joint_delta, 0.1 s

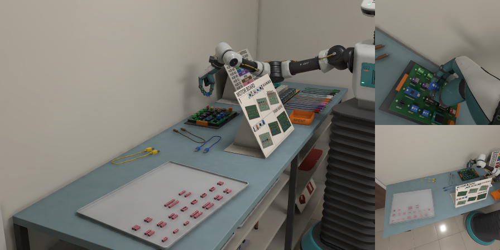R joints 29 68 83 39 -97 62, 420 -676 159, 0 15 -99, 26 -96 -15, 12, tips 14 33 124, 24 59 126, 7 60 125, -10 43 56, -22 42 51. Torso joints 280. Base. Camera 2051 828 722, -67 -67 -31, -71 70 0

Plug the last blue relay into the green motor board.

R387487595457533587488t501508497i499496498m500497499r500500500l500500500 B500500500
